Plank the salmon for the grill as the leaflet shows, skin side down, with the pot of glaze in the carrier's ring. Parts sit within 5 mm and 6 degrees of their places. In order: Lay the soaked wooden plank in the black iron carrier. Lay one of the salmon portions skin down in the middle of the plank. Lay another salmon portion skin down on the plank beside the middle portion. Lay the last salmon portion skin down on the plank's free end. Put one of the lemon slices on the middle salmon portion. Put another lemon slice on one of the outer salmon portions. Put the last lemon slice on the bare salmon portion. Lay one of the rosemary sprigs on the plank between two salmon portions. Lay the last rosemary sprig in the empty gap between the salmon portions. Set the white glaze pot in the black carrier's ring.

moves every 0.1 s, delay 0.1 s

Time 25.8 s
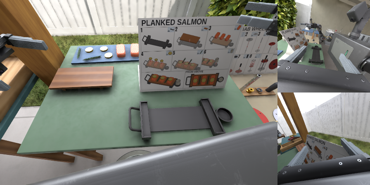C554 R580535357421507561561497579110e643582280 L440537298599507490490499400110e355585270

hold
R500499500 L500499500
R500495500e500496500 L500496500e500496500
R500490500e500491500 L500491500e500491500
R500485499e500486500 L500486499e500485499
R500482499e500482500 L500481499e500481499
R500477500e500477500 L500477500e500477500
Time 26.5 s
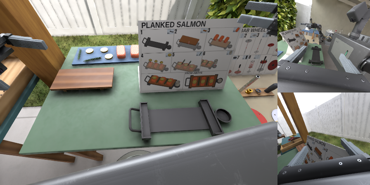C554 R580535357421507561561497579110e643582280 L440536298599507490490499400110e355585270

R500473500e501473500 L500473500e500474502
R500471500e502471501 L500471500e500473503
R500473500e501474501 L500473500e500475502
R500476500e500477500 L500476500e500477501
R500478500e500478500 L500478500e500478500
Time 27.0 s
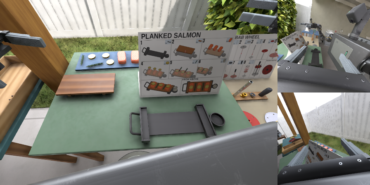C554 R580533357421507561561497579110e643579281 L440535298599507490490499400110e355583271

R500479500e500479500 L500479500e500479500
R500479500e500479500 L500479500e500479500
R500479500e500480500 L500479500e500479499
R500479500e500479500 L500479500e500479499
R500479499e500480500 L500479499e500479499
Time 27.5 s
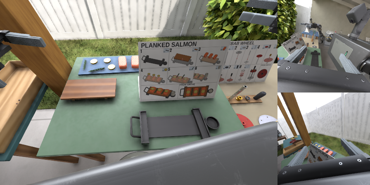C554 R580533357421507561561497579110e643580281 L440535298599507490490499400110e355584271

R499479499e500479500 L500479499e500479500
R499478500e500479500 L500478500e500479500
R500479500e500478500 L500479500e501479500
R500477500e500477500 L500477500e501478500
R500477500e500477500 L500477500e500477499
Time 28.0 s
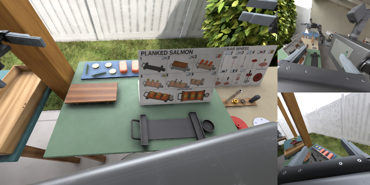C554 R580533357421507561561497579110e643580281 L440535298599507490490499400110e355584271

R500476500e500477500 L500477500e500477500
R500478500e500478500 L499478500e500478500
R500477500e500477500 L499477500e500478500
R500477500e500478500 L500477500e500477500
R500477499e500477500 L500477500e500477500
